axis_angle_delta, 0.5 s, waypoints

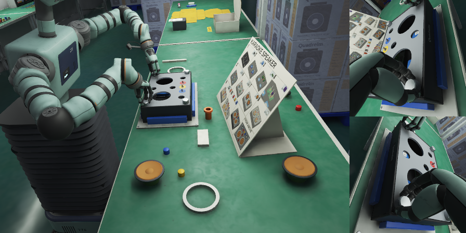R 454 -133 97, 0 -1 -100, 47 88 -1, 16, tips 12 24 104, 19 52 105, 3 54 106. L 455 144 97, -1 1 -100, -59 81 2, 17, tips 13 -24 104, 18 -53 106, 4 -54 105. Base. Camera 672 -1042 612, -10 83 -54, 99 5 -9

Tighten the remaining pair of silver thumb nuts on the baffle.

right position: 0.1 0.1 0.0; rotation: 0.00 0.00 -1.00 62.1; gripper: 0.1; thumb: 0.3 1.9 -0.7; index: -0.2 -1.2 -0.4; middle: 0.0 -0.9 -0.3
left position: 0.2 0.2 0.0; rotation: -0.02 0.00 -1.00 62.1; gripper: 0.2; thumb: 0.1 -1.7 -0.6; index: -0.1 1.4 -0.4; middle: 0.1 0.5 -0.2
base: 0.0 0.0 0.0
